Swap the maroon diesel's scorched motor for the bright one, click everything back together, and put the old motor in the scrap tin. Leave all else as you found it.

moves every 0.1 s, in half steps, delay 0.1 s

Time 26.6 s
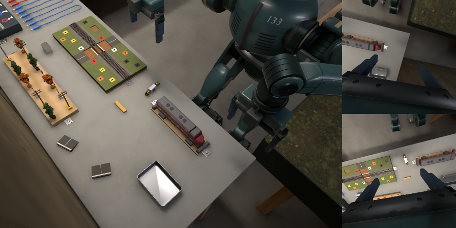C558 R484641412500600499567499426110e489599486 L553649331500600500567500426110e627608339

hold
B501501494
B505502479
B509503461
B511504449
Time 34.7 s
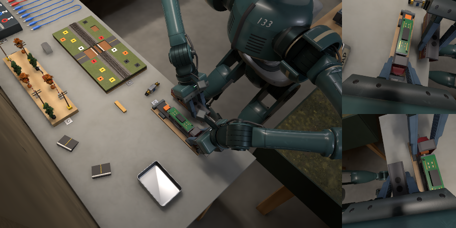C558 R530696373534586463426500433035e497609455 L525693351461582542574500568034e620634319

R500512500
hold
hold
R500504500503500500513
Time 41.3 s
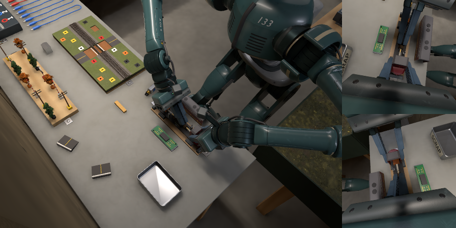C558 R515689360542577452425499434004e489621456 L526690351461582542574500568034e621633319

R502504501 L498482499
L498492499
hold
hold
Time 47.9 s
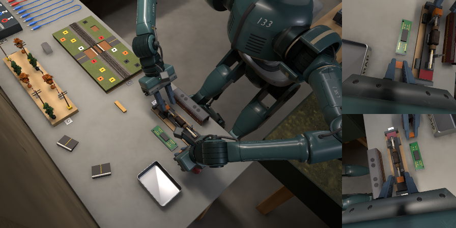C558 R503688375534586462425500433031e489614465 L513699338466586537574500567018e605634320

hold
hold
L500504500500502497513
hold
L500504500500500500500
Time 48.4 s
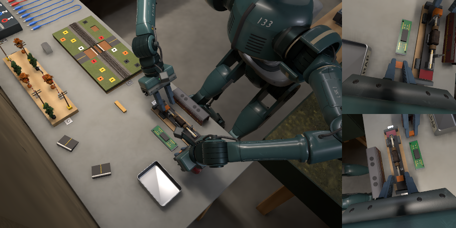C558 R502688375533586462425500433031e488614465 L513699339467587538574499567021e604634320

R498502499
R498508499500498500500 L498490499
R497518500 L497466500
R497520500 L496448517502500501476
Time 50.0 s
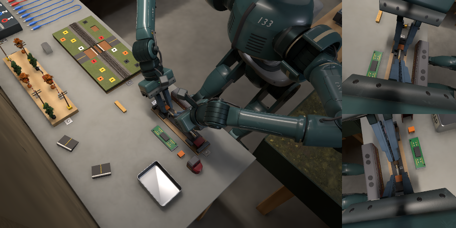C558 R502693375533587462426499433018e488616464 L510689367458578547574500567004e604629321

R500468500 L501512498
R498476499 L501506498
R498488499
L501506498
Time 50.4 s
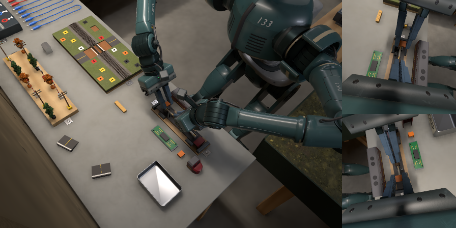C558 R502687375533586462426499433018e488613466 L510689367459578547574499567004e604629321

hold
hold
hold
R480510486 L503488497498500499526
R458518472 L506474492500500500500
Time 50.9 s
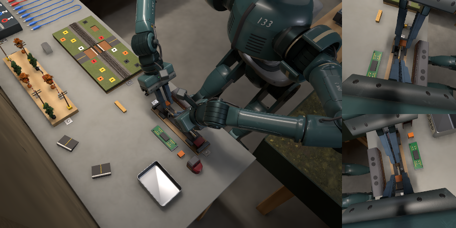C558 R501687375533586462426499433018e488613466 L511689367459578546574499567004e603629321

R443528462501500498500e497544461 L509476486508500506500
R439534461 L516494482512500510500
R452542467 L516510482512500510500
R470546480 L512516486508500509500
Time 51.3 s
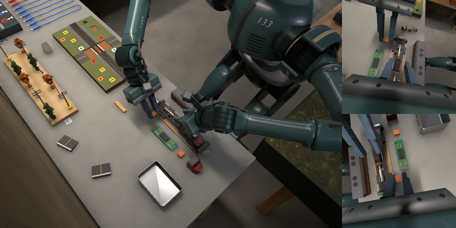C558 R489693367534586463426500433018e488622458 L513686364455574551574499567030e609631320

R488538492 L508512494
R496526499 L503504497502500501500
R500512500 L500500500
hold
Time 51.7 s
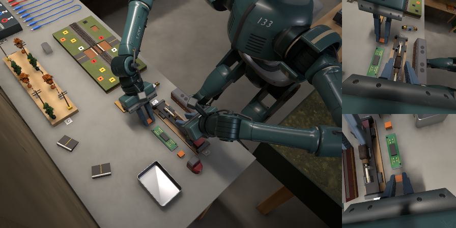C558 R487700365534587463426500433018e487629455 L514687363453571553574500567030e613635319

hold
hold
R500500500500500500513
hold
hold
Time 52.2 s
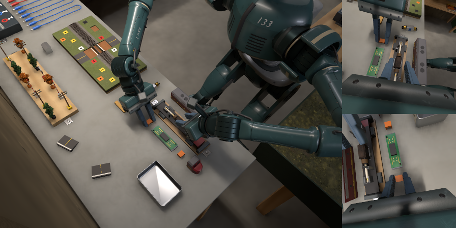C558 R487700365534587463426500433028e487629455 L514688363453571553574500567030e613635319

hold
R500496500
R500478500
R502460501502500501480
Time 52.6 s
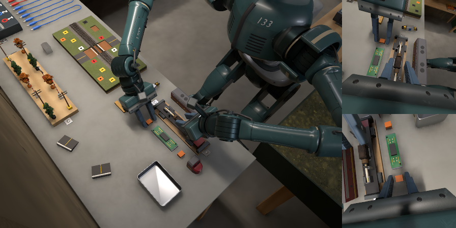C558 R487700365534587463426500433031e487629455 L514688363453571553574500567030e613635319

R510454506505500504500
R521460510508500506500
R531472516514500512500
R539480522520498517500e539438488
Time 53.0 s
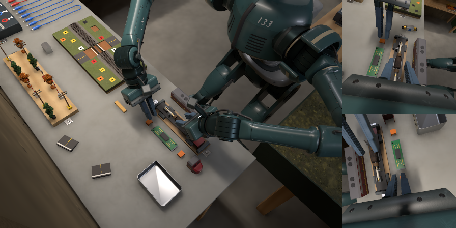C558 R490691367530589466426500433011e489623456 L514688363453571553574500567030e613635319

R545482525522498521500e544438485
R545484527523500522500e537452487
R539488525520502520500e532464487
R531490519517500514500
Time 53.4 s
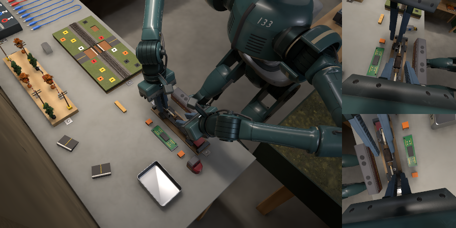C558 R499687372516597481426499432011e497611453 L514687363453571553574500567030e613635319

R518494510509500508500
R506498502
hold
hold
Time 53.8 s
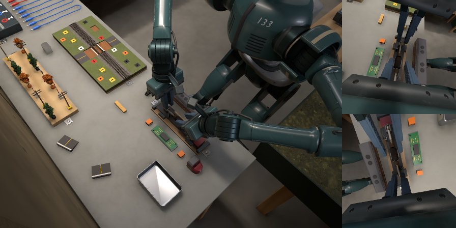C558 R503686374511598487426499433011e501607452 L514688363453571553574500567030e613635319

L499508502
L499516502500498500500
L499518502
L500514500
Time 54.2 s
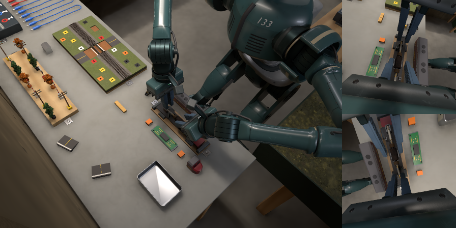C558 R503686374511598487426499433011e501607452 L514690363452571552574500567030e612636319

L500508500
hold
hold
L500500500500500500484
hold
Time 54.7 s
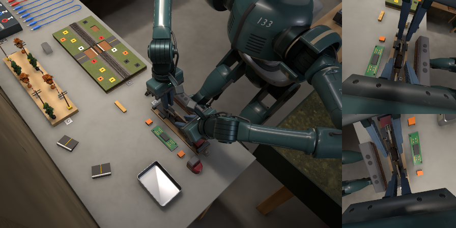C558 R503686374511598487426499433011e501607452 L514691363452571552574500568030e612636319

hold
hold
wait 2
R501510498 L500496500500500500496
R503526500501498498500 L500488500
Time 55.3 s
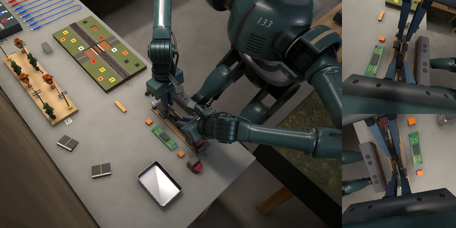C558 R503686374511598487426499433011e501607452 L514691363452571552574500568017e612636319

R503534500 L500482500
R501528498 L500480500
R501516498 L500484500
hold
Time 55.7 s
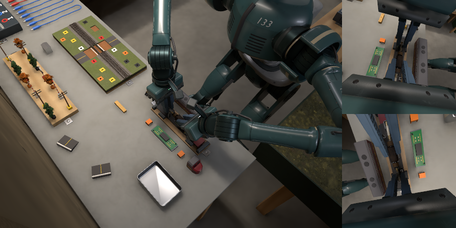C558 R503692374512598487427500432011e500610450 L514688363452571552574500568017e613635319

R500504500
R500504500500500500495
hold
hold
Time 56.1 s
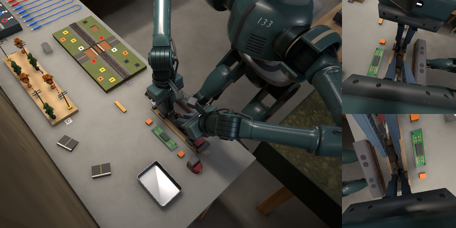C558 R503692374512598487427500432009e500610450 L514687363452571552574500568017e613635319

hold
R500502500
R499492502
R496482505
R491470511
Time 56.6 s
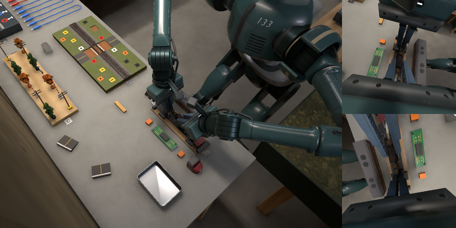C558 R503692374512598487427500432005e500610450 L514687363452571552574500568017e613635319

R486468517
R488478511
hold
R500500500
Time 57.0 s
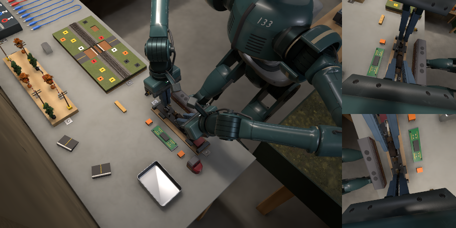C558 R501686376512598487427500432005e499607454 L514687363452571552574500568017e613635319

hold
hold
R485506503506500505500 L500508500
R465514507514500512500 L500516500
R450520510520500520500e504522474 L498520499
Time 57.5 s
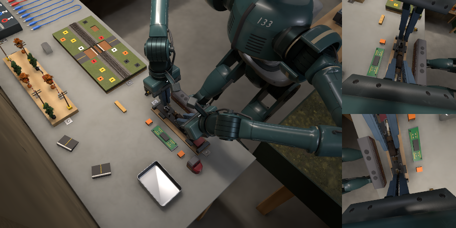C558 R499686377511599489427500432005e499607453 L514688363452571552574500568017e613635319

R442524513525500523500e498536472 L498518499
R439524514526500525500e496544468 L500512500
R439524514526498525500e499546467 L500506500500500500513
R451532511520498520500e496546473 Le498494499
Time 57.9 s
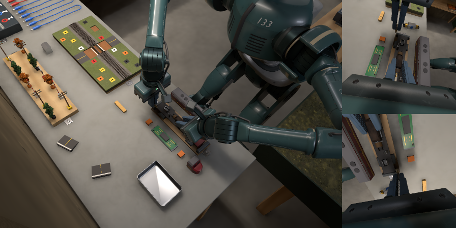C558 R487691379495600506427500432005e499614447 L514691363452571552574500568017e612637319

R465542507512500513500e491544482
R479540503506500508500e492536488 L500498500
R492532501
R500518500500500500500
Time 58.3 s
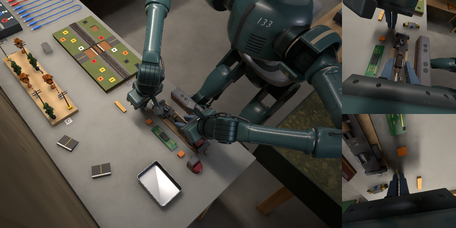C558 R479699381485597517427500432005e498623443 L514691363452571552574500568030e612636319

hold
R500502500
hold
R500502500500500500511
hold
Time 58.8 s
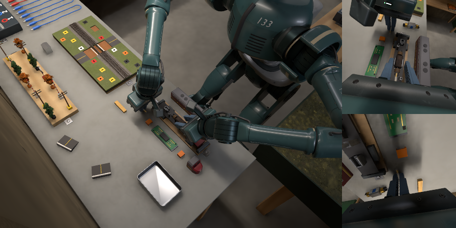C558 R479701381484597517427500432005e498625442 L514691363452571552574500568030e612636319

hold
hold
hold
R503482497
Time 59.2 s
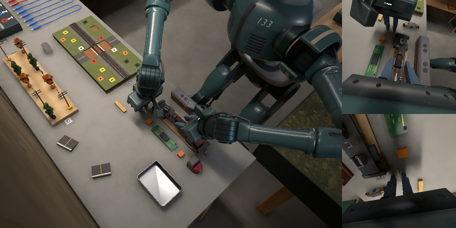C558 R479701381485597517427500432016e498625442 L514691363452571552574500568030e612636319

R508456496500500500515
R518454491491500492500
R526472488481500482500 L500498500
R533484483475500477500 L500480500
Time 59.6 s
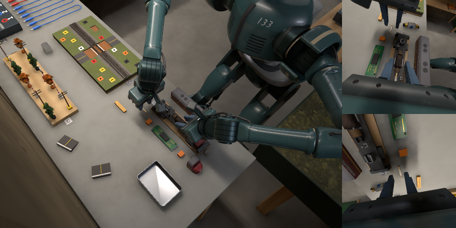C558 R482694380488599512427500432031e498621444 L514691363452571552574500568030e612636319

R537484479472500474500 L501454498500500500481
R542484478471500473500 L506454492494500495500
R543484477471500473500 L510474488485500487500
R543484477472500474500 L513492485478500479500
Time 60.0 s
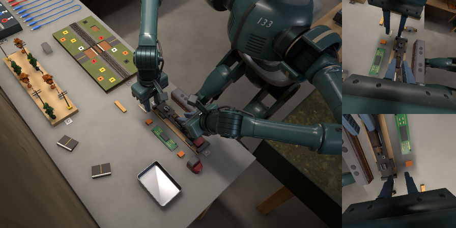C558 R490690375507599492427500432031e492621452 L515684362454574550574500568013e613633319

R543484477472500474500 L514500483475500477500
R545484478471500473500 L516504482473500477500e471454515
R545482478471500473500 L518508481472500474500
R542480478472500471500 L518506481472500474500
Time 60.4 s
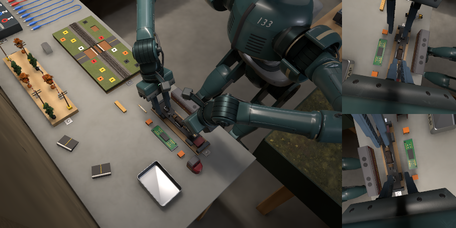C558 R500687370526592471427500432031e487624459 L518684358468588535574500568011e609625321

R541480477474500472500e482526524 L518508479472500474500
R538484480472500474500 L517504480474500478500
R535490483472500474500 L514504483479500482500
R527510486478500479500 L508502491486500488500
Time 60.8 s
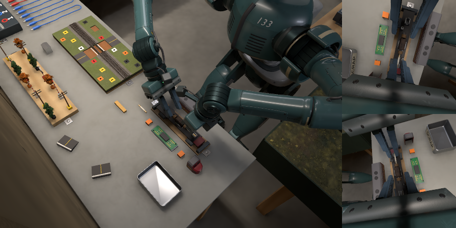C558 R508683366543578454427500432031e482630464 L522685354484597516574500568011e602617325

R522534490488500490500
R515532494 L501500498
hold
hold
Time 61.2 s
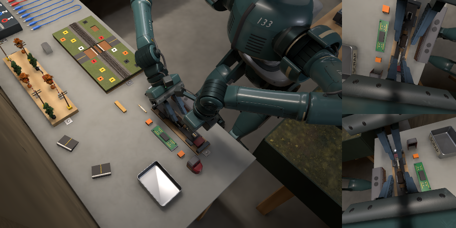C558 R512688364548570448427500432031e480638466 L523685353488598512573500568011e600615326

R500502500
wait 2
R496510502500502500500
R493518502
R496520502
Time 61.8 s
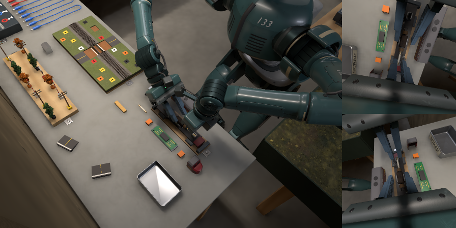C558 R512689364548571448427500432031e480638466 L523685353488598513573500568011e600615326

R498514499
R500508500
hold
hold
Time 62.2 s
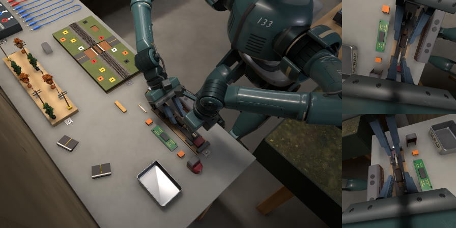C558 R511692364548571448426500432031e480640466 L523685353488598513573500568011e600615326

R500500500500500500483
hold
hold
hold
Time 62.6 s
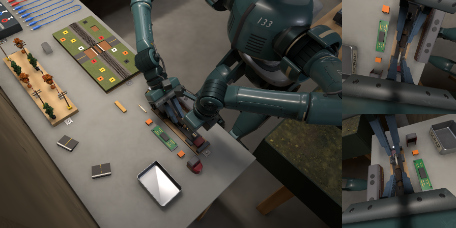C558 R511692364548571448426500432018e480640466 L523685353488598513573500568011e600615326

R500498500 L500504500
R500492500 L502518501
R500484500 L504534501501500498500e498528487
R500480500 L504534501
